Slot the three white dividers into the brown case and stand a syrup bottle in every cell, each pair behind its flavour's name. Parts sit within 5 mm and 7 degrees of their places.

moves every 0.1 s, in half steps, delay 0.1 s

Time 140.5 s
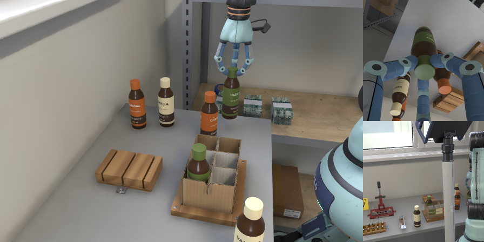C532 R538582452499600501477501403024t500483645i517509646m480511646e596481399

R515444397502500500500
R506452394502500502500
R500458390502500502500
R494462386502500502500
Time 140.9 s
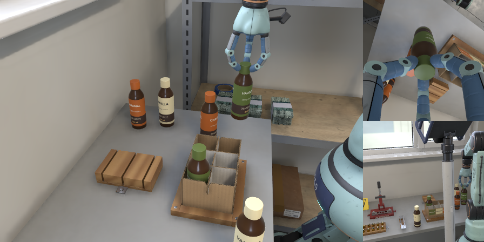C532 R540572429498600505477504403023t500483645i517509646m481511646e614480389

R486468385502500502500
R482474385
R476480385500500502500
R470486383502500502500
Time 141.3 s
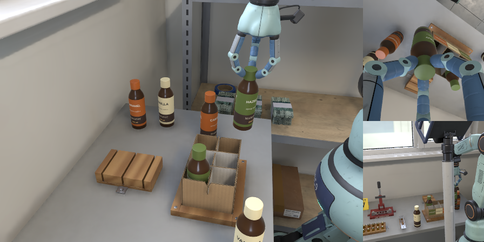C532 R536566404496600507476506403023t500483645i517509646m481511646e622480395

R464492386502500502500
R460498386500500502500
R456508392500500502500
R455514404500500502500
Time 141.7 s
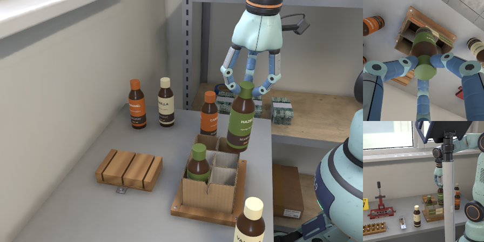C532 R528566380495599510476508403023t500483645i517509646m481511646e610480399

R460516428
R471512451
R485506477
hold
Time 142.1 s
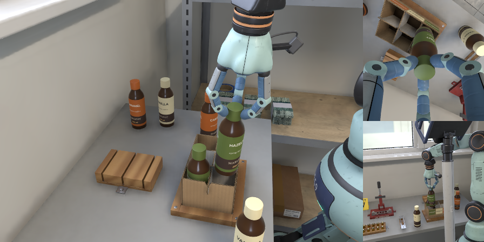C532 R522569369495599510476508403023t500483645i517509646m481511646e601481397

hold
hold
R502502500498500504500
R502506502494500506500
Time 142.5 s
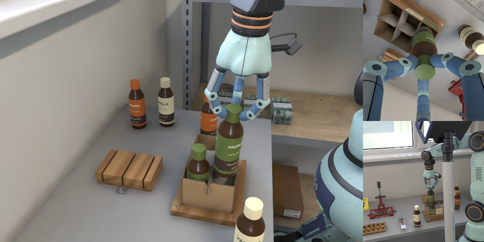C532 R522570369493599509476507403023t500483645i517509646m481511646e601481397

R502508504496498506500
R502510502
R500508500500500500500
R500506498
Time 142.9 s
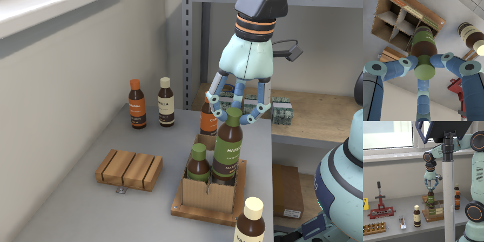C532 R522572369491599507477505403023t500483645i517509646m481511646e602480397

R504504496
R506502494
R502502500498500500500
R498508506496500498500
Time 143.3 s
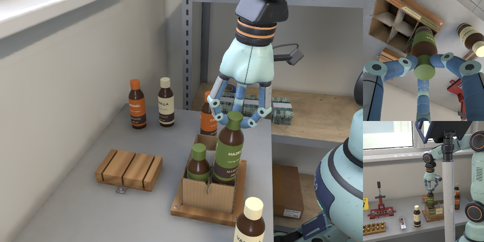C532 R522573369491599506477504403023t500483645i517509646m481511646e602480397

R494512508494500496500
R493516510494500496500
R493522510494500496500
R495530510494500496500
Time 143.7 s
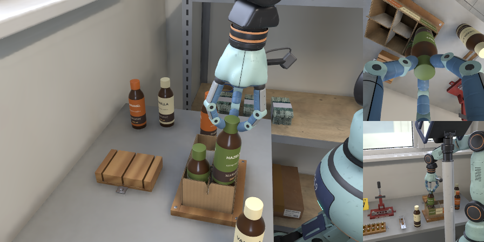C532 R521578371494600502477500403023t500483645i517509646m481511646e600481396

R495546510494500496500
R496562508494500496500
R498564504
R498556502
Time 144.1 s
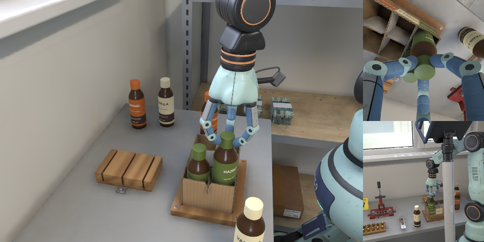C532 R520589372497600498477497403023t500483645i517509646m481511646e595482395

R500538500
R502520500
R502506500
hold
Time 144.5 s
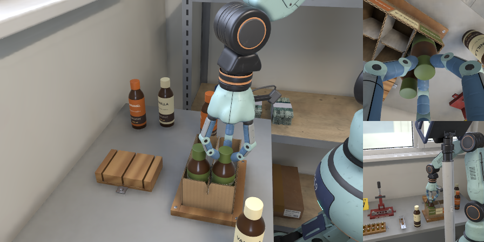C532 R520597372497600498477497403023t500483645i517509646m481511646e589483393

R500498500t501515493m522490488
hold
R500500500t501511495i483491491m517492492
Rt500504499i494497498m506497498
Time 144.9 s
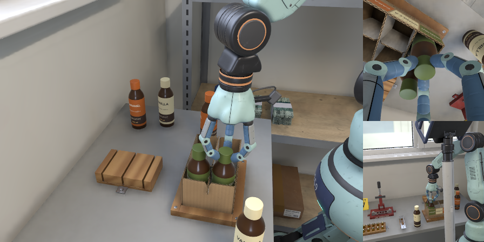C532 R520597372497600498477497403025t500482646i518510646m480512646e589483393

Rt500499500i501501500m499500500
Rt500497500i503502500m497501500
Rt500496500m497501500
hold
Rt500498500
hold
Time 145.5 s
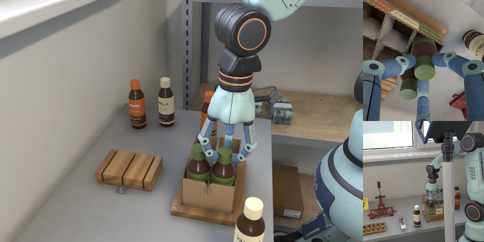C532 R520597372497600498477497403032t500478646i520511646m477513646e589483393

R500496500t500495500i503502500m497502500
R500480502t500494500i504503500
R496464508
R488456533t500497500m500501500
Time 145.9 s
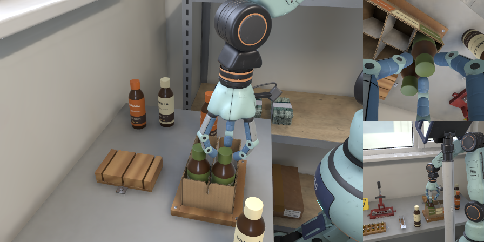C532 R520592373497600498476497403040t500473646i523513646m474514646e592482394

R477456559
R466464582
R461472596500500498500
R459478602502500498500i501500500
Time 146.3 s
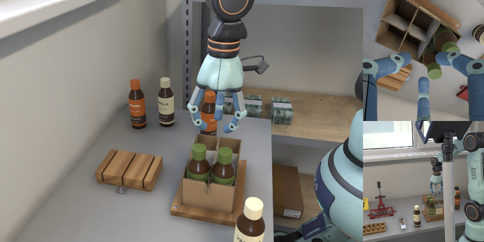C532 R513584390497600497477496403041t500472646i524514646m475515646e592482396

R459484602t500499501i501500501
R457490604
R458492606
R457496604504500498500
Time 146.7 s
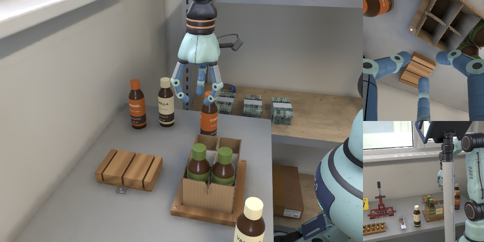C532 R504581413498600497477497403043t500471647i525514647m475515646e584484399

R458498606
R457502604
R459506604
R459512606
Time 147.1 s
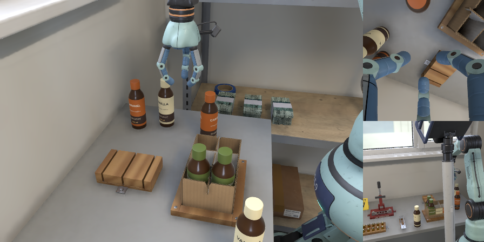C532 R495581436499600498477498403043t500471647i525514647m475515646e572490407

R459516604504500500500
R461520596
R465522588502500500500
R471522566
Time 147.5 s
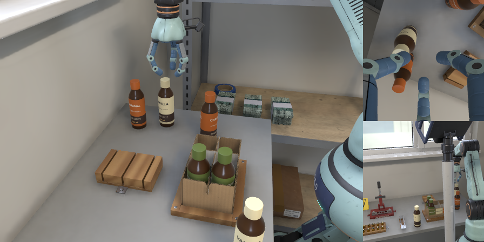C532 R487585458500600499477499403043t500471647i525514647m475515646e560500417

R482518541
R491508520
hold
hold
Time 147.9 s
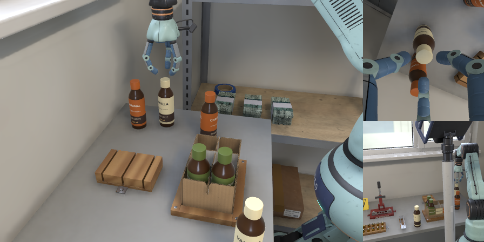C532 R485587463500600500477500403043t500471647i525514647m475515646e557503421

hold
R500518498
R500534498t500502499i498499499
R500540498t500501500i499500500m501499501
R500536498t500503500i497499500m503498500
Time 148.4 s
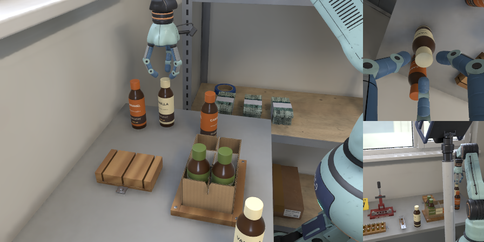C532 R485592463500600500477500403042t500471647i525514647m475515646e556504421

R502526500t500505499i494497498m505496498
R500514500t500505500i496498500m504497500
R500506500t500505500i496498500m504498500
Rt500504500i498498501
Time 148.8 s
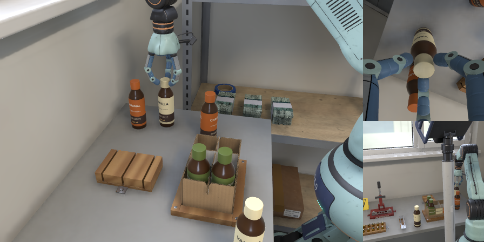C532 R485597463500600500477500403032t500476646i520512646m479512646e555505422

Rt500505500i497498500m504498500
Rt500505500i496498500m504498500
Rt500501499i498499499m501499499
Rt500507496i490494495m510494495
Rt500514493i482489490m518489490
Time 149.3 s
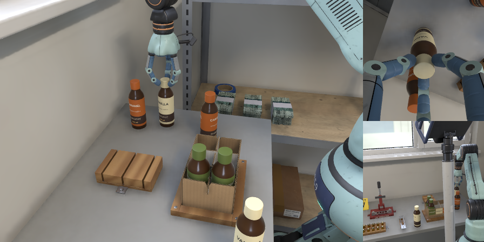C532 R485597463500600500477500403027t500479646i518511646m481511646e555505422

R500496498t500518491i478487486m523487486
R502476494m522487487
R503454486i479488487
R512436457502500498500
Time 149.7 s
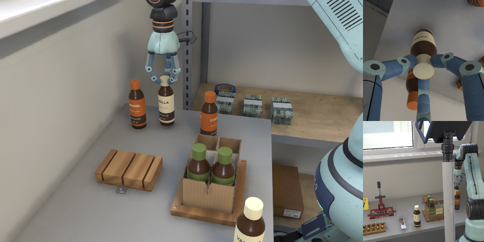C532 R485592462500600500477500403024t500481646i517510646m482510646e557503420

R520426427
R527426406502500496500
R529436398502500494500
R529446394502500494500
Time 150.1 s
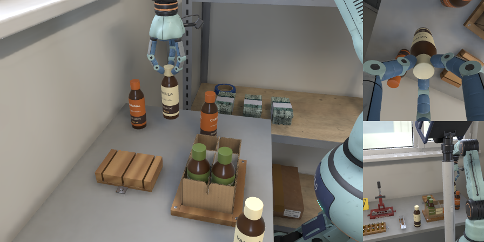C532 R490579446502600502477502403024t500481646i517510646m482510646e564496412

R530450390504500494500
R532456388504500494500
R532462386502500494500
R532470384502500494500
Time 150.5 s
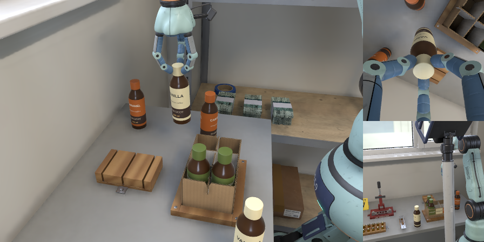C532 R497569418506600505477506403024t500481646i517510646m482510646e577487400

R532480382502500494500
R530494386502500496500
R529506396502500496500
R522512421
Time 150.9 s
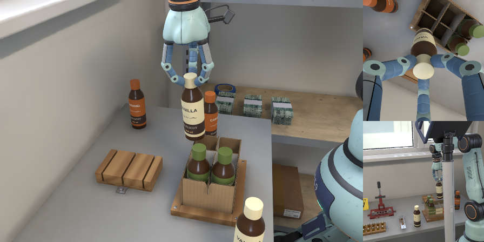C532 R504567394509599508477509403024t500481646i517510646m482510646e583485395

R513514449
R507508476
R502502492
hold
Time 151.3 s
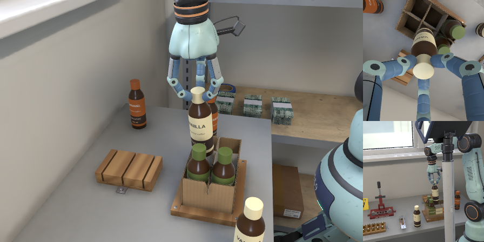C532 R506569387509599507477509403024t500481646i517510646m482510646e583485394

hold
R500508500498500498500
R500518500
R500516500
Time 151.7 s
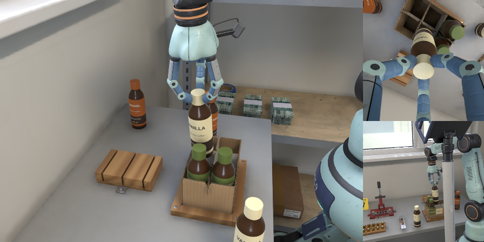C532 R506572387510599506477508403024t500481646i517510646m482510646e582485394

R500508500
R496502498
R494500496
R500504500498500502500
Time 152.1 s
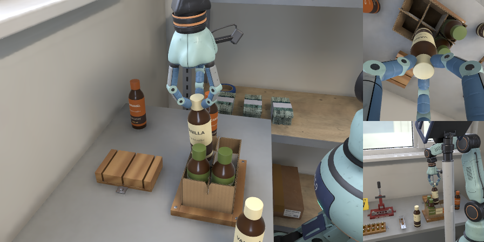C532 R505573386510599506477508403024t500481646i517510646m482510646e581485393

R506508504498500504500
R510510507496500506500
R513512509494500506500
R513520509494500506500i479489488m521486487
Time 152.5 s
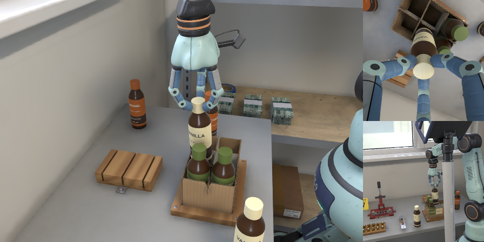C532 R507576388506600503477504403024t500481646i517510646m482510646e584484394

R510530507496500506500
R510546507496500506500
R510560507496500506500
R506564506
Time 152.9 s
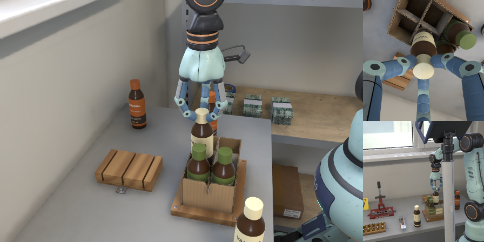C532 R509587389501600500477500403024t500481646i517510646m482510646e585484395

R502558502498500502500
R500540498
R500520498
R502506500
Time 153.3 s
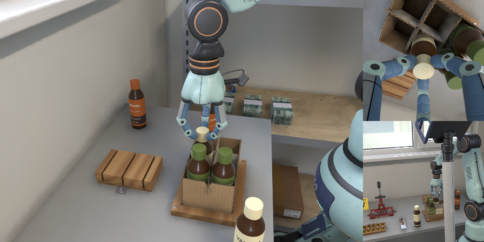C532 R509596389500600499477499403024t500481646i517510646m482510646e581485395

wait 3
R500500500t500509496i490494495m511493494
Rt500499500i499500500m501500500
Rt500498500i502501500m498501500
Rt500496500i503502500m497502500
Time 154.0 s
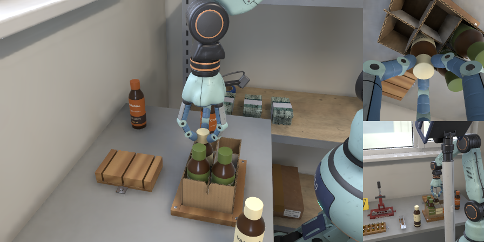C532 R509596389500600499477499403027t500479646i518511646m481511646e581485395

hold
hold
Rm499500500
hold
R500486498t500496500i504502500m497502500
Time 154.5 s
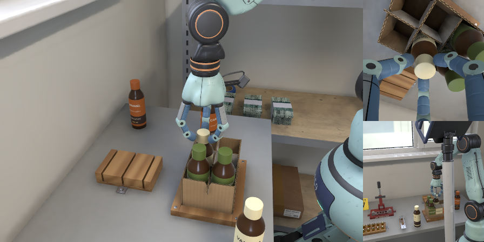C532 R509597389500600499477499403033t500476646i521512646m479512646e581485395

R500464496
R507448478m497502500
R519446445t500498501
R528456416
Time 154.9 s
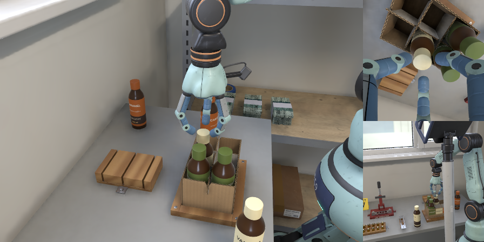C532 R510588386500600499477499403040t500472646i524514646m476514646e587483394

R533474396
R536488386
R536500384500500500500
R536508386
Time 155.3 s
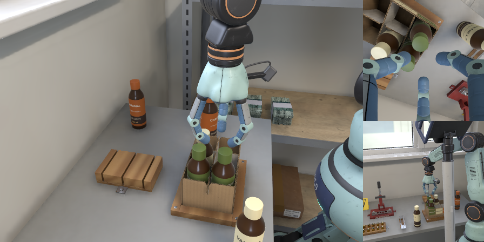C532 R518583363500600500477500403041t500471647i524514646m475514646e590483392

R534514390
R529518408
R523518433
R514514461
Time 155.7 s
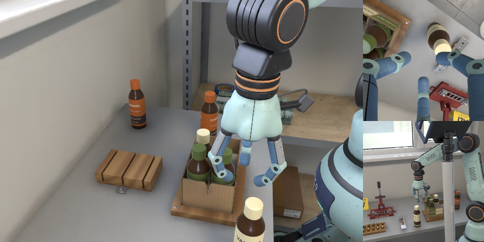C532 R524586341499600501477500403041t500471647i524514646m475514646e586484386

R505506484
hold
hold
R506518498
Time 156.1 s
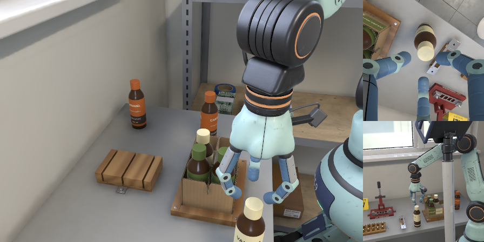C532 R525587337500600500477500403041t500471647i524514646m475514646e586484386

R512536495t500501499
R510542497t500501500
R502536500500502500500
R500526500t500505498i495497498m506497498
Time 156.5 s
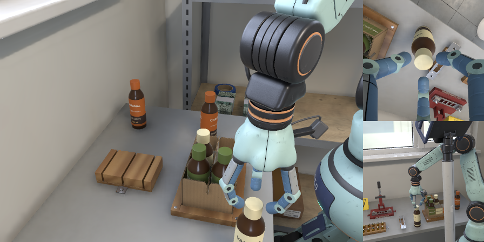C532 R527594337500600500477500403041t500472647i524514646m475514646e583485384

R500514500500500500500t500505500i497498500m503498500
R500506502i497498501m503498501
Rt500503501i498499501m502499501
R500500500t500504501i497498501m503498501
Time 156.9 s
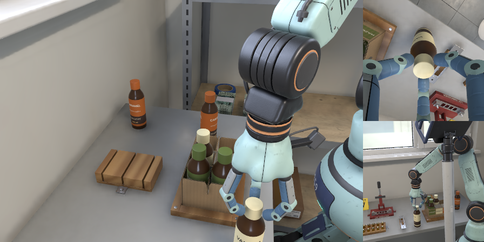C532 R527597337500600500476500403033t500477646i521513646m478512646e582486383

Rt500505500i496497500m504498500
Rt500505500i496497500m504498500
Rt500500499i498499500m501500500
Rt500508497i491495496m509495496
Rt500515493i483490490m518490490
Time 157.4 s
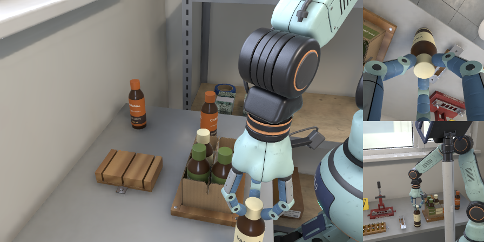C532 R527597337500600500476500403028t500479647i519511647m481511647e582486383

Rt500520490i477487486m524486486
R500496500m523486486
R502478502
R507456510
R518438531502500500500
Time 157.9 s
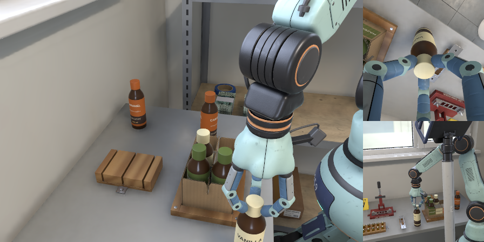C532 R528593338500600500476500403024t500481646i517511646m482511646e585484385

R527426555504500502500
R534426572506500502500
R534430582506500502500
R531436589506500504500
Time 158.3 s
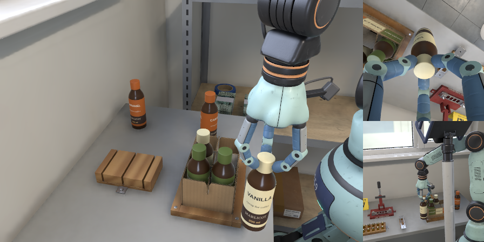C532 R534577352498600503476502403024t500482646i517511646m482511646e600481397

R523440591508500504500
R507450598508500502500
R489464595508500502500
R464484580508500504500
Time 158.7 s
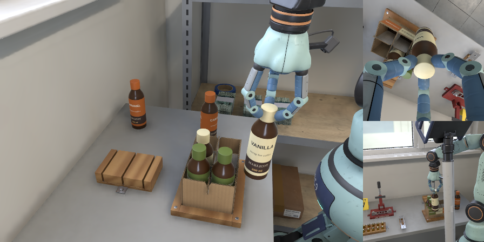C532 R536567373496600507476506403024t500482646i517511646m482511646e615480403

R445502561
R444512535504500502500
R457514516
R476508507
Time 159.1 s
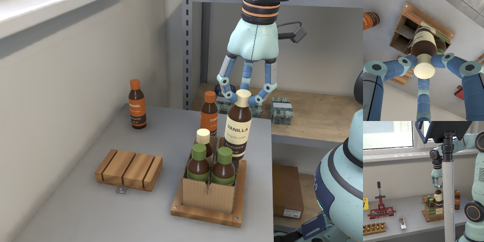C532 R526569382495599510476508403024t500482646i517511646m482511646e609480398

hold
hold
hold
R500506500
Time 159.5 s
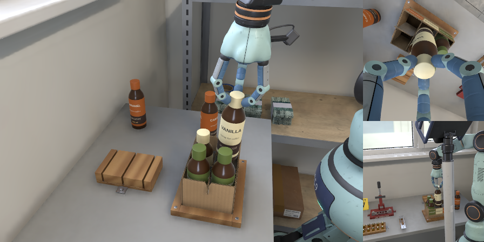C532 R525569383495599510476508403024t500482646i517511646m482511646e608480398

R500516500502500502500
R500514500
R502508498
R504504494t500518491i479486486m522486486
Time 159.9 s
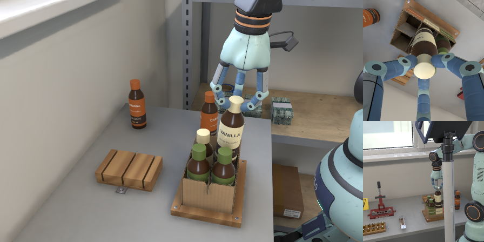C532 R525573382494599511476509403024t500482646i517511646m482511646e607480398

R506500492498500500500
R502502498
R496508506496500498500
R495512512494500496500
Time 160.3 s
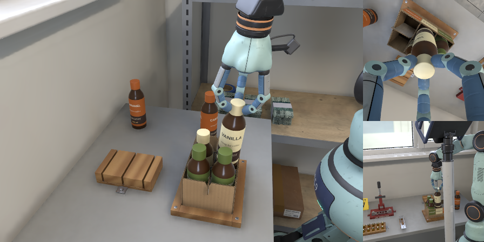C532 R525574382494599509476507403024t500481646i517510646m482511646e606480398

R493514514492500496500
R495522514492500496500
R495530512492500496500
R495546510494500496500
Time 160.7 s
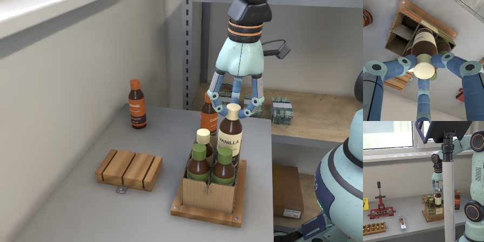C532 R524579385497600503476502403024t500481646i517510646m482511646e603480397

R497562510494500496500
R498564506
R500558502
R500540500
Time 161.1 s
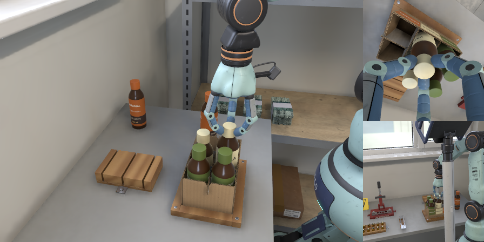C532 R523593386499600500476500403024t500481646i517510646m482511646e595482395

R500520500i479487487m521485486
hold
hold
hold
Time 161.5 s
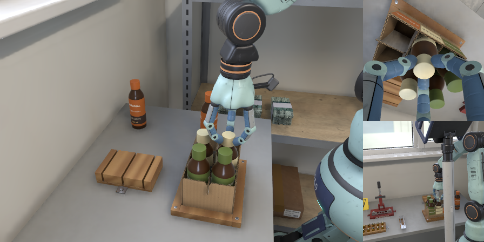C532 R523596386499600500476500403024t500481646i517510646m482510646e593482395

R500500500t500514494i484490491m517489491
Rt500505498i494496497m506496497
Rt500499500i501500500m499500500
Rt500497500i503501500m497501500
Rt500495500i504502500m496502500
hold
